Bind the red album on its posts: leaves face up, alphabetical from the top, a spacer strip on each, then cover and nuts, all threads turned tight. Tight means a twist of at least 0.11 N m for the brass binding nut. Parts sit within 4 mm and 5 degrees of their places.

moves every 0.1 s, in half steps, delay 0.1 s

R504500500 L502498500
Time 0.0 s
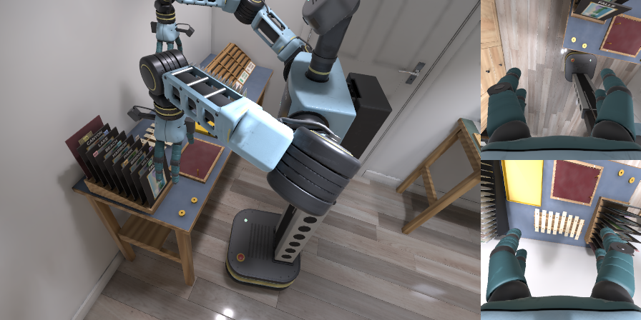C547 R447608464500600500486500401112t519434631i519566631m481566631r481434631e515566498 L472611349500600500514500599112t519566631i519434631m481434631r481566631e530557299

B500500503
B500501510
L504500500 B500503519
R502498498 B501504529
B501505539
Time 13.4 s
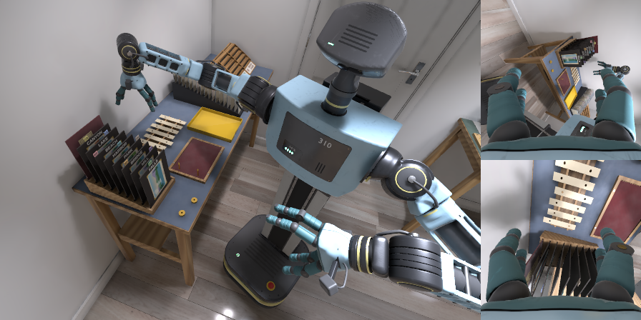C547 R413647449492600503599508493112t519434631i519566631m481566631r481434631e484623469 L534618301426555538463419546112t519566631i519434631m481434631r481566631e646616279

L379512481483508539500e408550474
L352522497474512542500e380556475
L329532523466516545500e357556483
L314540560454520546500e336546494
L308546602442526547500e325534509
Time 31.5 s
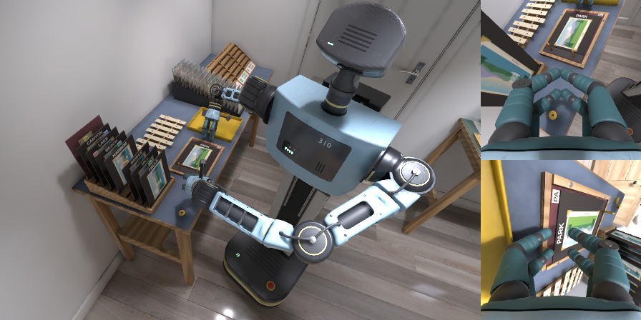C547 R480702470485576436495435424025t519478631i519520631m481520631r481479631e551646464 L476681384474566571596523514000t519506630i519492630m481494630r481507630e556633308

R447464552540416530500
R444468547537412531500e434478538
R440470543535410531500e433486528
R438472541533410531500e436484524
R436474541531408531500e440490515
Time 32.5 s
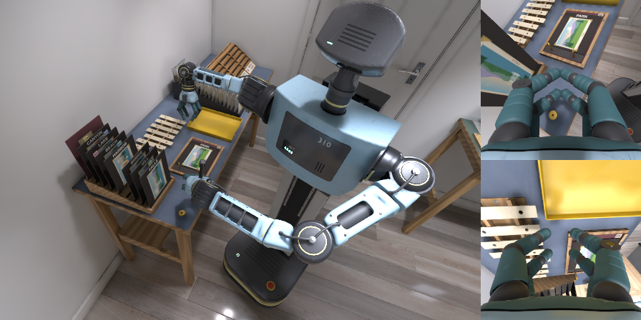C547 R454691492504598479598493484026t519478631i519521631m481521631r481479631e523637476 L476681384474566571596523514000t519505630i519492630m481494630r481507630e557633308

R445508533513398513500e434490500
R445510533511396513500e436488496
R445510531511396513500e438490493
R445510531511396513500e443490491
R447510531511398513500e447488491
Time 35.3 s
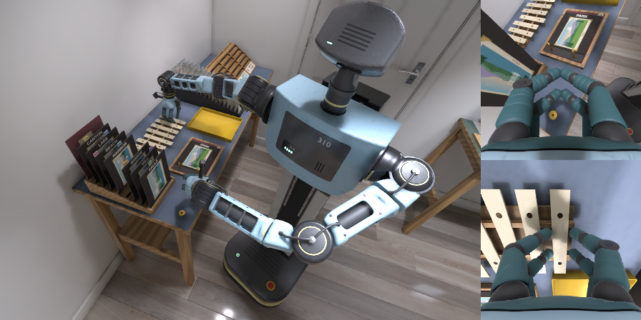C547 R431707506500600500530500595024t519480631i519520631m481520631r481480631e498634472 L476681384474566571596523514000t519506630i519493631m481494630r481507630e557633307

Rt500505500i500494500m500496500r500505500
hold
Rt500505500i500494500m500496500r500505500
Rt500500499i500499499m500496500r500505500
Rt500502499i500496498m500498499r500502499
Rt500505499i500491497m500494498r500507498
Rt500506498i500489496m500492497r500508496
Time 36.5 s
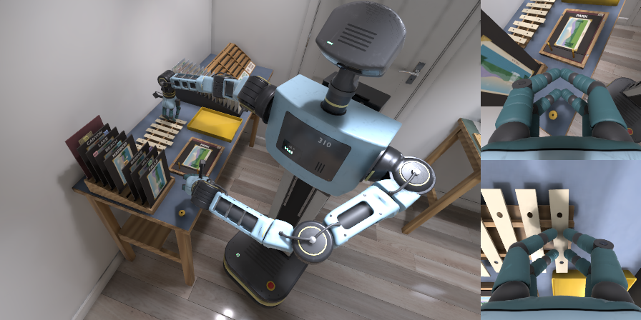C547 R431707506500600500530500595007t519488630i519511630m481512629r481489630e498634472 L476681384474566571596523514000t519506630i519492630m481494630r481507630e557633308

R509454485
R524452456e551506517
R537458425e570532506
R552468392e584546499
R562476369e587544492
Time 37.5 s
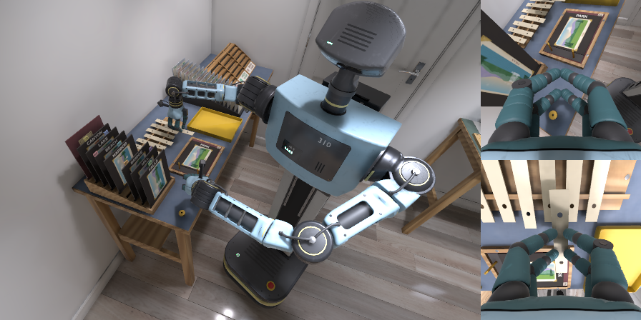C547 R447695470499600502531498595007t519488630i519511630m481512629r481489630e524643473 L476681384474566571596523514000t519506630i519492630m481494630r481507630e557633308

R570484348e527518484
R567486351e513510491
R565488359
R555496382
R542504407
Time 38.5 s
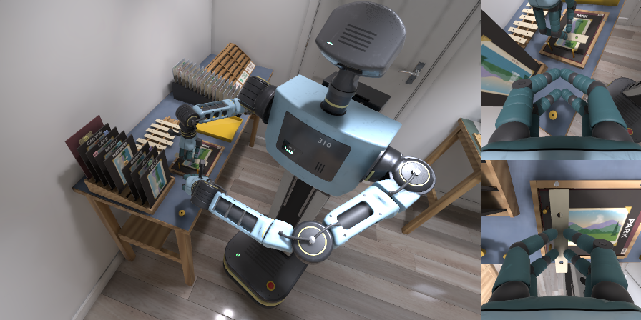C547 R466695426500600501531499595007t519488630i519511630m481512629r481489630e529648469 L476681384474566571596523514000t519506630i519492630m481494630r481507630e556633308

R502502500
hold
hold
Li500504499
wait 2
R497502486500502500500
R492504473500504500500
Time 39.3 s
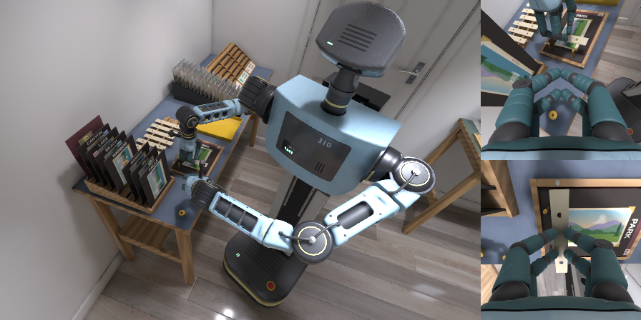C547 R466696425500600501531499595007t519488630i519511630m481512629r481489630e529648469 L476681384474566571596523514000t519506630i519493631m481494630r481507630e556633308

R491504469
R492504475
R495506484500502502500
R499510492
R502514496
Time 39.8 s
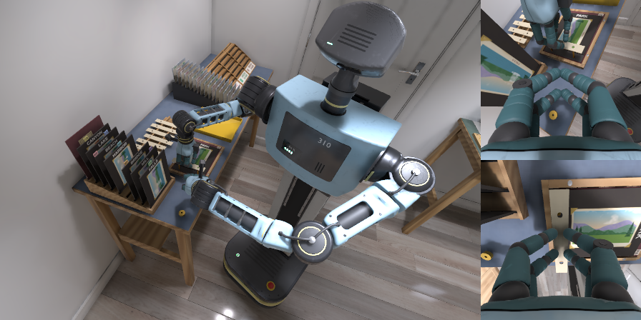C547 R464697420500600501533499594007t519488630i519511630m481512629r481489630e524651467 L476681384474566571596523514000t519506630i519493631m481494630r481507630e556633308

R502516498
R502516500
R502514500
hold
hold
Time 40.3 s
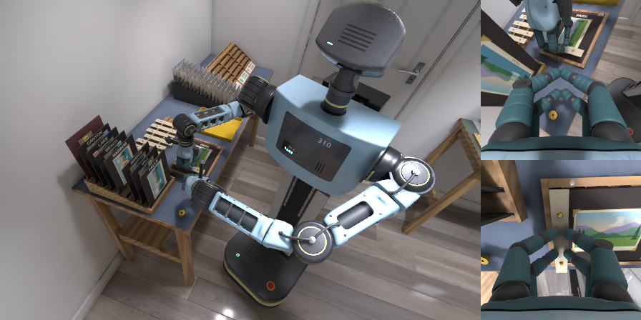C547 R464701420500600501534499594007t519488630i519511630m481512629r481489630e524651467 L476681384474566571596523514000t519506630i519493631m481494630r481507630e556633308

hold
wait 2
R502506500
R502512500
R502522500
R502528500502500500500e501508492
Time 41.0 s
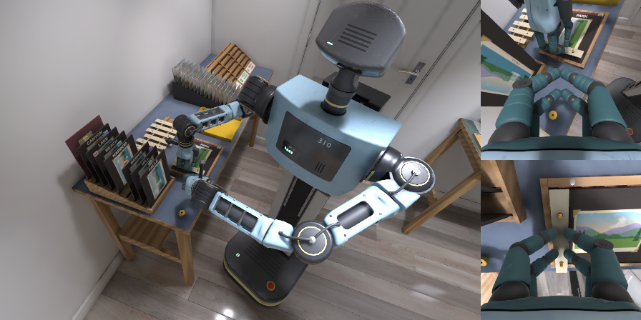C547 R464703420499600501534500594007t519488630i519511630m481512629r481489630e525651467 L476681384474566571596523514000t519506630i519493631m481494630r481507630e556633308

R504528500
R502524500
hold
R502506500500500500500
hold
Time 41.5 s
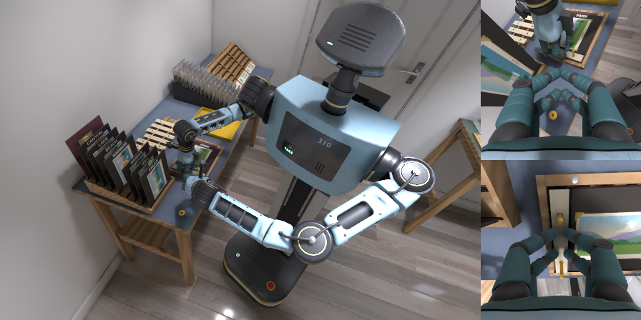C547 R464708420500600502534499594007t519488630i519511630m481512629r481489630e525652466 L476681384474566571596523514000t519506630i519493631m481494630r481507630e556633308

Li500503499
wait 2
Ri500491496m500493497r500508497
Rt500501500i500497499m500497499r500503499
R504492500t500497501i500503501m500502501r500497501
R504484500t500496501i500505501m500504501r500495501
R500462504500504500500t500496501i500506501m500505502
R491436509500512500500i500504501
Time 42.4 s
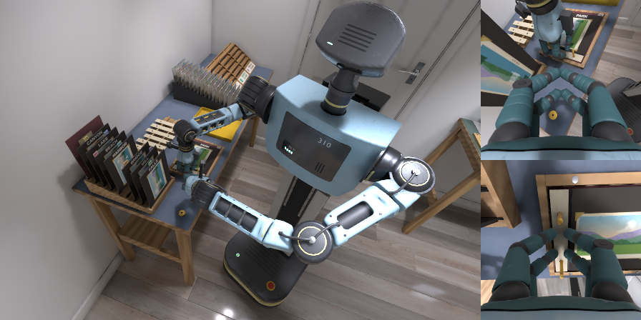C547 R464707420500600501534499594010t519486630i519512630m481513630r481487630e525652466 L476681384474566571596523514000t519506630i519492631m481494630r481507630e556633308

R477402514500526502500m500502501e462480517
R456372522500546502500e433456532
R439350527500562502500e410434542
R429336530498572502500e398422537
R427334528498576504500e399418527
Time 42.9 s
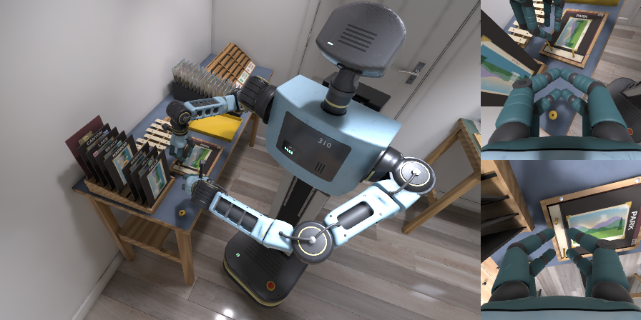C547 R457686424499600501555500584016t519484631i519516631m481516631r481484631e516646470 L476681384474566571596523514000t519506630i519492631m481494630r481507630e556633308

R428338520498578504500e399424511
R438362499498580504500e404434498
R450400470498582504500e414436492
R463440441498586504500e421438485
R473470417498586504500
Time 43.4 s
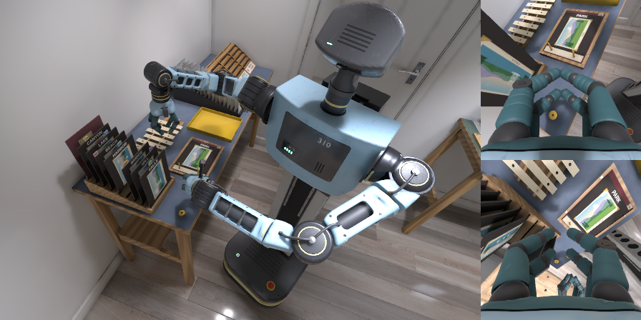C547 R443655426497600501592503540016t519484631i519516631m481516631r481484631e496631473 L476681384474566571596523514000t519506630i519492631m481494630r481507630e557633307

R480488406498584504500
R483498402498580504500
R486508408498568504500
R487518423498550504500
R491522443498530502500
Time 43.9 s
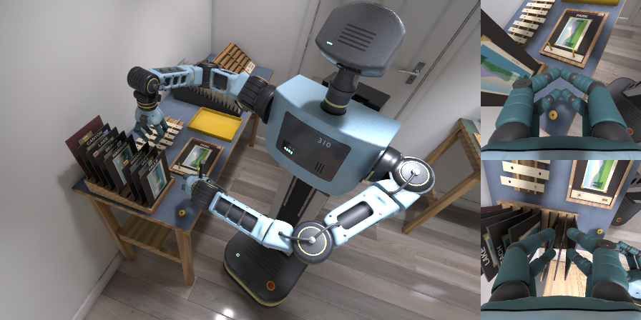C547 R437652407495600502598505481016t519484631i519516631m481516631r481484631e480619467 L476681384474566571596523514000t519506630i519492631m481494630r481507630e557633308

R493520463
R496516480
R499508490
hold
hold
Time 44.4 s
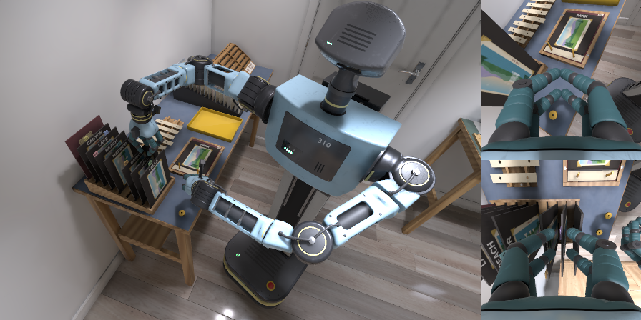C547 R435656399495600503595505468016t519484631i519516631m481516631r481484631e475614463 L476681384474566571596523514000t519506630i519492631m481494630r481507630e557633308

hold
R504498500
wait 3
Rt500503500i500496500m500497500r500503500
R504500500t500507498i500489496m500489496r500510497
R504502498500500502500t500503500i500497500m500497500r500503500
R504504498t500508497i500487495m500487495r500512496
R506508499t500498501i500502501m500502501r500497501
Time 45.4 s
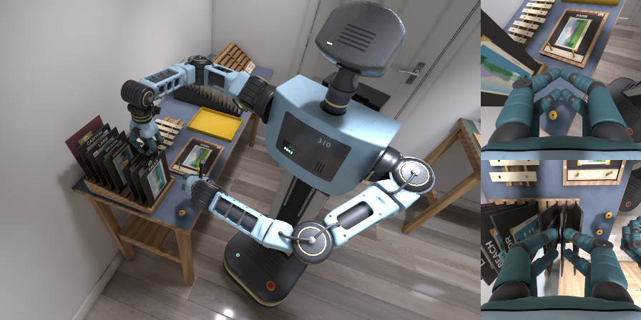C547 R435657398495600502595506468005t519489630i519510630m481510630r481489629e475614463 L476681384474566571596523514000t519506630i519492631m481494630r481507630e557633308

R506514501t500498501i500503501m500503501r500497501
R506522501
R504530500r500497502
R504528500i500502501m500502501r500499501
R504522500
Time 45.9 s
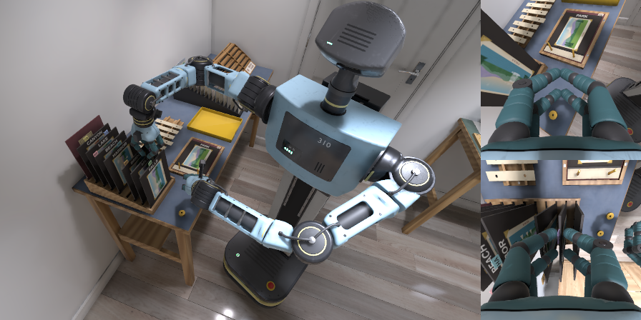C547 R435661398494600502595506469008t519487631i519512630m481512630r481487630e475615464 L476681384474566571596523514000t519506630i519492631m481494630r481507630e557633308

R504512500
hold
hold
hold
Rt500505500i500495500m500495500r500505500
hold
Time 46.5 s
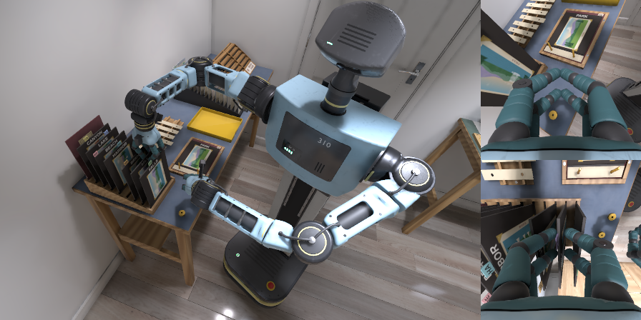C547 R435664398494600502595506468010t519487631i519513631m481513631r481487631e476615464 L476681384474566571596523514000t519506630i519492631m481494630r481507630e557633308

Ri500495500m500495500
Rt500505500i500495500m500495500r500505500 Li500504499
Rt500501499i500498499m500498499r500501499
Rt500512494i500481490m500482490r500518490 Li500504498
Rt500522486i500466476m500467476r500533477
Rt500529480i500459465m500459465r500541466
Rm500461467r500539467
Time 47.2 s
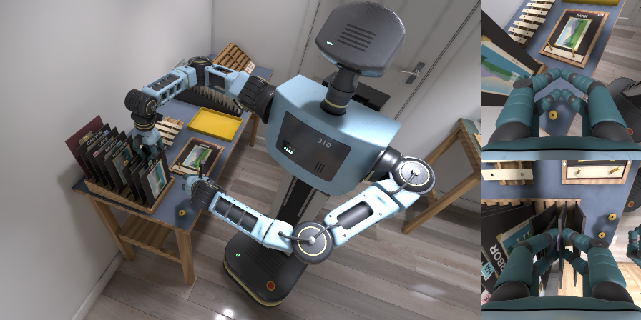C547 R435664398494600502595506469000t519493630i519507631m481507630r481493630e476615464 L476681384474566571596523514000t519506630i519493631m481494630r481507630e557633308

R502490500t500527481
R502478502498500498500 Lr500497499
R503456510493500491500i500461467 Lm500503499
R508440529485500489500
R524440572470500493500
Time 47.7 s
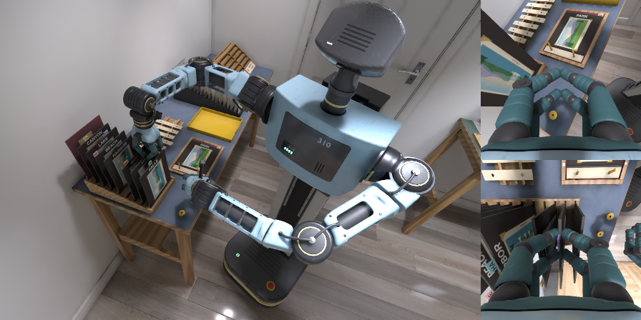C547 R435661399496600501595504468000t519494630i519507630m481507630r481493630e476615464 L476681384474566571596523514000t519506630i519493630m481494630r481507630e557633308

R543454622456500502500e636620556
R563474672443502513500e702634558
R576490703434504520500e736618535
R581502718430506524500e730584508
R583510716430506524500e688552486
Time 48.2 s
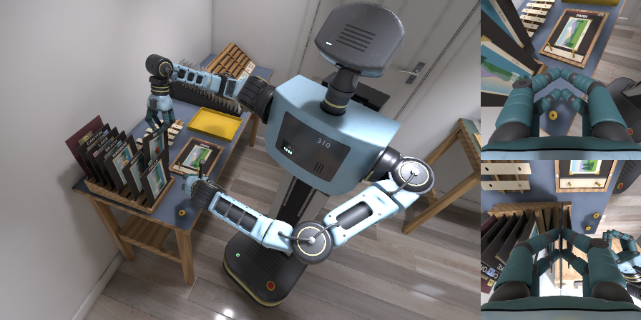C547 R444652424494594466595495469000t519494629i519507630m481507630r481494630e506638473 L476681384474566571596523514000t519506630i519493630m481494630r481507630e557633307

R581518698432508518500e640518486
R575524669435512508500e587504488 Li500503499
R568536616443520489500
R560546566448528469500
R556554525454530452500e536492497
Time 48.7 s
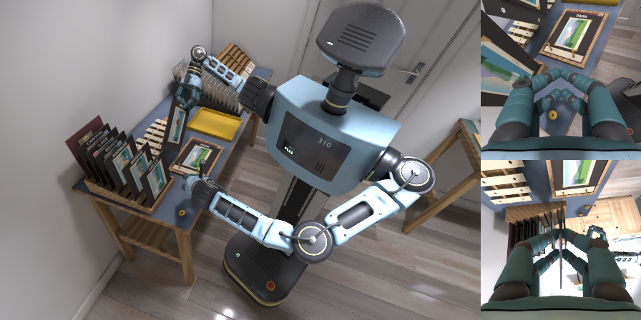C547 R459655462481565426593487465000t519494629i519507630m481507630r481494630e535644471 L476681384474566571596523514000t519506630i519493630m481494630r481507630e557633308

R552556503455532444500e536490497
R553556497457532440500t500526483i500460466m500461467
R551556494457532438500
R551558492457532438500
R551558490455530438500 Lr500496499
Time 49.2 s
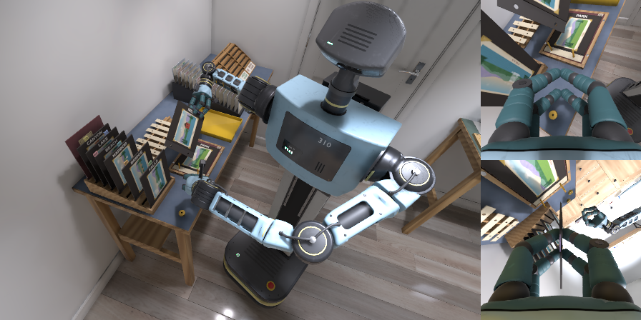C547 R471667464483543412569441458000t519494629i519507630m481507630r481494630e543644469 L476681384474566571596523514000t519506630i519492631m481494630r481507630e557633308

R551558490455530438500
R551558490457530438500
R551558490457530438500e520520474
R549556490459530442500
R541554492466524453500
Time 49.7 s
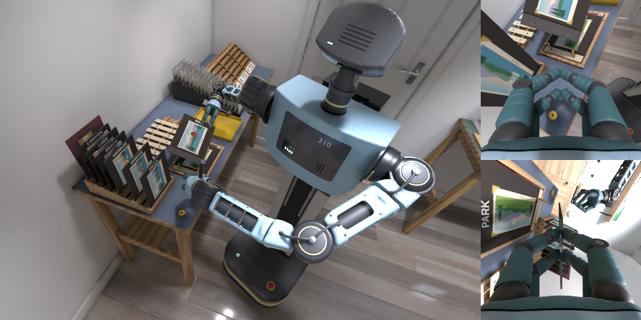C547 R481679462477522405524407473000t519494629i519507630m481507630r481494630e548647464 L476681384474566571596523514000t519506630i519492631m481494630r481507631e557633308

R531548493475518464500
R518536496486510479500
R510524497
R504512498
hold
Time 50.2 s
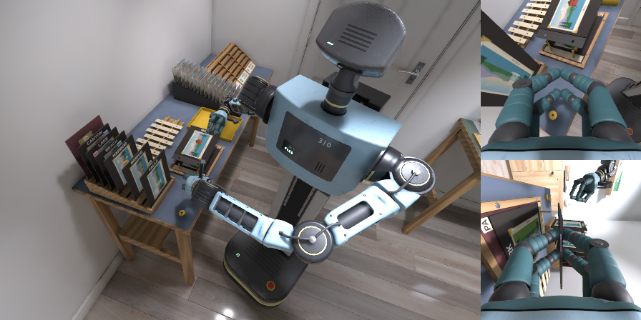C547 R487689461468511406497401489000t519494629i519507630m481507630r481494630e550650460 L476681384474566571596523514000t519506630i519492631m481494630r481507631e556633308

R502500500
hold
hold
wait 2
R502506496
R503512494502502500500
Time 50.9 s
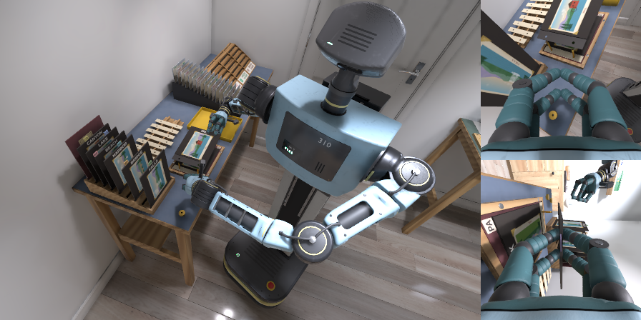C547 R487690461469512406497401489000t519494629i519507630m481507630r481494630e549650461 L476681384474566571596523514000t519506630i519492631m481494630r481507631e556633308

R501514492
R501514494
R502512496
R502512498500500502500
R502514498
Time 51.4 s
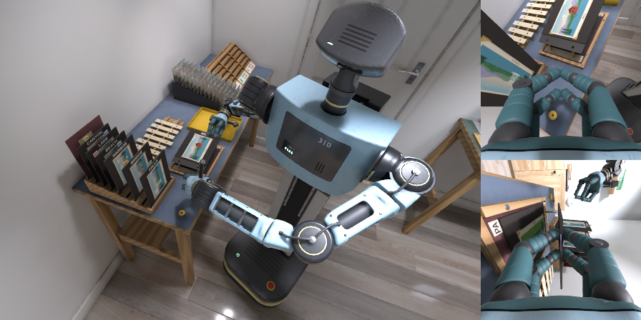C547 R487693460468512406496401488000t519494629i519507630m481507630r481494630e549651460 L476681384474566571596523514000t519506630i519492631m481494630r481507631e556633308

R502516498
R502514498
R502510500
hold
hold
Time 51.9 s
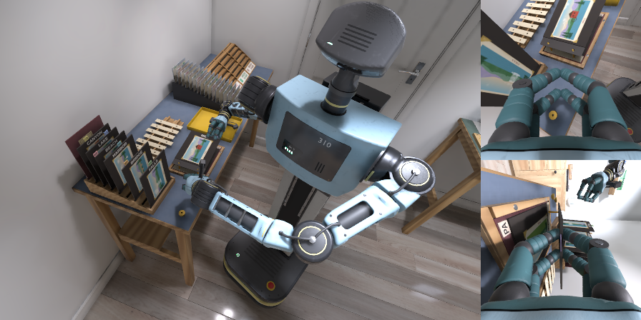C547 R487696460468512406497401488000t519494629i519507630m481507630r481494630e548652460 L476681384474566571596523514000t519506630i519492631m481494630r481507631e556633308

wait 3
Rt500525484i500460465m500461466r500538468
hold
hold
R502502498504500498500t500521488i500465473m500465474r500533476
R502504498510500497500t500515493i500471481m500472482r500526484
R502510498519500494500t500509496i500479488m500480489r500518490
R502514498525500492500t500506498i500484492m500485492r500513494
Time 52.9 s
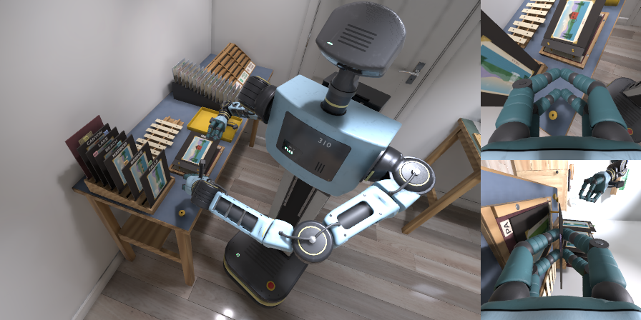C547 R486696460468515406496401486000t519494630i519507630m481507630r481494630e548652460 L476681384474566571596523514000t519506630i519492631m481494630r481507631e556633308

R502518496531500489500t500504499i500488494m500488495r500510496
R500520496535500487500t500503499i500490495m500491496r500508497e529488494
R502522498537500487500t500503499i500492496m500493497r500507497
R500522498537500487500t500503499i500494497m500494497r500506497
R502520498537500489500t500503499i500495498m500495498r500505498
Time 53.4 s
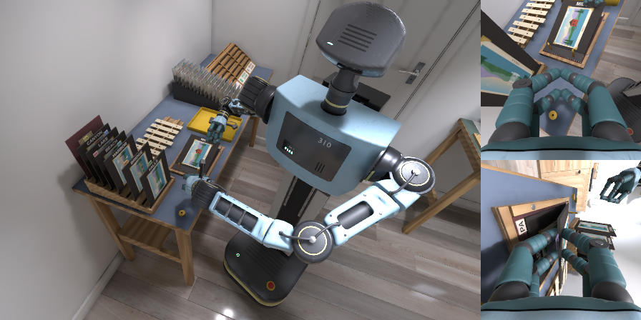C547 R486701459470538412488407464000t519491631i519507631m481507631r481491631e554649459 L476681384474566571596523514000t519506630i519492631m481494630r481507631e556633308

R500518498533500489500t500503499i500496498m500496498
R502514498527500492500t500503499m500497499r500505498e517492493
R500510498519500494500i500497499m500498499e509502491
Rr500505498
R500502500506500499500
